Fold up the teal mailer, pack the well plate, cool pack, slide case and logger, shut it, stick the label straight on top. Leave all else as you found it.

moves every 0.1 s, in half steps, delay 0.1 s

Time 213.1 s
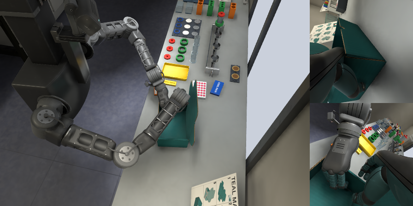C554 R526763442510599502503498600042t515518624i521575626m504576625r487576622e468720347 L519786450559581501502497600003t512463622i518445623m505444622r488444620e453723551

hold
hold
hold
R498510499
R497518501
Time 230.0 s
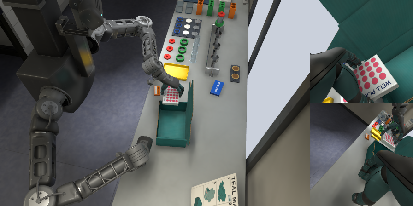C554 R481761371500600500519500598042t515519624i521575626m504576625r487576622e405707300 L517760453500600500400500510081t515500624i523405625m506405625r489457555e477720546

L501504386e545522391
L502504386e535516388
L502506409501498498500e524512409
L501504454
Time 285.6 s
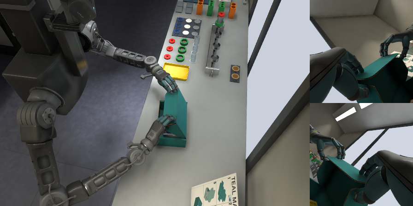C554 R509746398564551557521416550048t514522625i521582625m504587625r488591622e402733307 L515746447555550434487584553042t514475624i521421625m504415625r487411621e409746535

R458528499465492511500 L458532508537508508500e534410596
R471520496476494508500 L470524507526506507500r500501500e528432564
Rt501494500i500502500r500499500 L487514504t501510500i500499500m500505500r501511500e516468526
Rt500488500m500501500r500492500 L497508501t501515500i500495500m500500501r501510500e507490508
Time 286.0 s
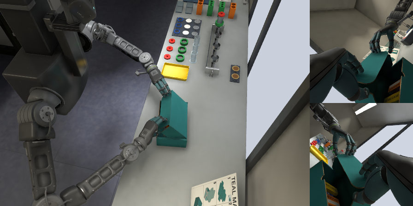C554 R500752398558567547523431569046t515522624i521582625m504584625r488592622e405718297 L507751450551566444488569571043t514476624i521421625m504416625r487408621e413731552

R501502498499500502500r500491500 Lr501511500e505496503
Rr499490500 L504506502504500502500t500507500m500498500r501510500
Rr499492500 Lr500508500
R502500501
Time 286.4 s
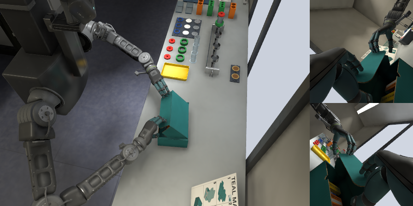C554 R500752398557568547524432570059t514511624i521584625m504584625r488585621e406717296 L506752450550567445488568572059t515490624i521417625m504416626r488416621e414730553

hold
R500500500r500497500 L500500500500500500500r500504500
Lr500503500
Rr500498500
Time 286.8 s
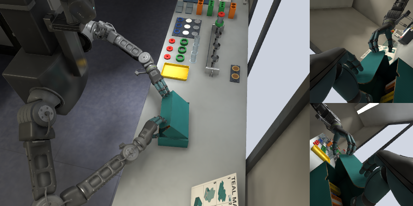C554 R500752398557568547523432570059t514510624i521584625m504584625r487583622e406717296 L506752450550567445488568572060t515491624i521416625m504416625r488418621e414730553

Rr500499500 Lr500501501
Lr500500501
Rr501500500 Lr499499501
L501504498r499499500
R501502498r500501500 L502504496501500503500r499498500
L501504498
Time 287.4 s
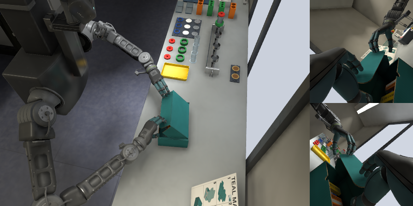C554 R500752398557568547524432570059t514510624i521584625m504584625r488583622e406717296 L506752450550567445488568572060t515491624i521416625m504416625r487417622e414730553

Rr500501500
Rr500501500
L501502498r501501500
R500498500r500501500
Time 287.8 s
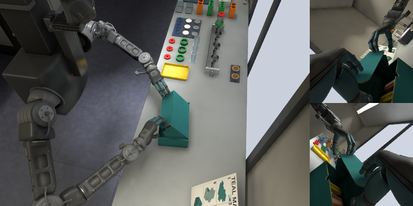C554 R500752398557568547524432570059t514510624i521584625m504584625r488584622e406717296 L506752450549568445487568573060t515491624i521416625m504416625r487415622e415730553

R497478496498510508500 Lr501501499
R495456493497520519500
R494446490497528523500
R498448495496530525500 Lr500502500
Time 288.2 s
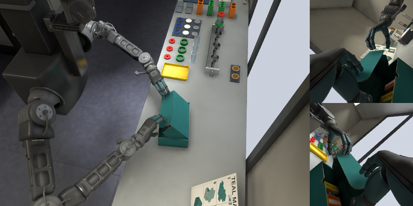C554 R499746397555573540536436567059t514510624i521584625m504584625r488585622e408710294 L506752449549568445487568573060t515491624i521416625m504416625r488414621e415730553

R509462514496536529500
R522474532493540535500
R530484547493544539500 Lr500502501
R537490555492548541500
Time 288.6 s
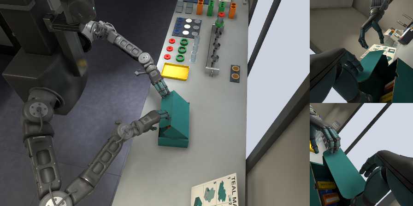C554 R501739400545586524567450555059t514510624i521584625m504584625r488585622e419701294 L506753449549568445487568573060t515491624i521416625m504416625r488414621e415730553

R540494557492550541500e629512591 Lr500503501
R542494558492552541500e624504604 L502502501499500502500
R543494556492552541500e612498614
R541496555492550541500e596496619 L500502500
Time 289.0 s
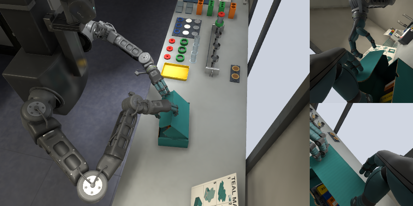C554 R509739411521597507594477526059t514510624i521584625m504584625r488585622e445703311 L506752449549568445487568572060t515491624i521416625m504416625r488414622e414730553

R536496552494546537500e575494613 Lr499504500
R526500545494540533500
R509508530495526522500
R493516514497512510500
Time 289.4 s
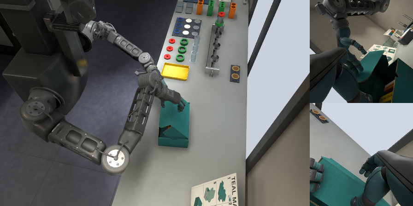C554 R515739422495600501600505495059t514510624i521584625m504584625r488585622e462702335 L506752449549568445487568572060t515491624i521416625m504416625r487414622e414730553

R480520503
R478522500 Lr500505499
R479520501
R481516502 L503500504
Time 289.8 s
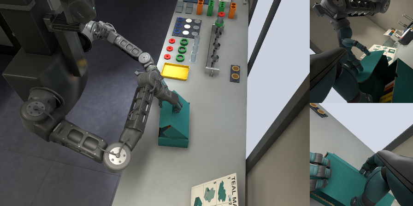C554 R511743423494600500599506492060t514510624i521585625m504585625r488585622e463704338 L506753449549568445487568572060t515491624i521416625m504416625r488417621e414730553

R481518502 L503490524
R483518502 L507478548r500501501
R495522502500500496500m499498500 L508478558506500505500r500499501
R507524499500500491500 L514486552512500511500r500497501
